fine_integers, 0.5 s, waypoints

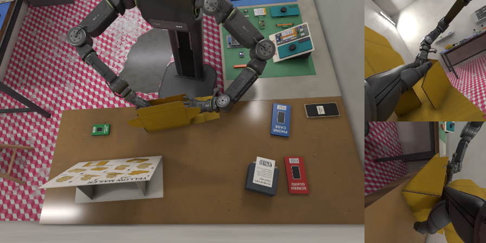R 557 -33 31, 65 17 -74, -29 96 -4, 40, tips 13 12 105, 17 65 105, 3 65 105, -11 66 102, -23 68 92. L 461 168 22, -6 -57 -82, -36 78 -52, 41, tips 58 -73 73, 29 -122 80, 5 -132 82, -19 -124 80, -41 -104 69. Base. Camera 935 375 1089, -34 -19 -92, -25 96 -11
55705,-3348,3070,-3740,23832,920,4035,1289,1240,10458,1740,6532,10510,316,6540,10529,-1056,6579,10193,-2293,6763,9196,46121,16788,2205,5019,-27994,8637,4097,5765,-7336,7283,2870,-12182,7952,470,-13206,8193,-1900,-12356,7955,-4146,-10395,6881,0,0,0

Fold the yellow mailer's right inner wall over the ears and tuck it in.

55989,-3214,6506,-4581,25817,859,5546,1289,541,10458,1740,7332,10510,316,7340,10529,-1056,7379,10193,-2293,7563,9195,45786,17141,4735,5032,-27941,8635,4147,5786,-7319,7267,2885,-12233,7797,447,-13197,8281,-1928,-12476,7862,-4163,-10346,6842,-7,-5,-4
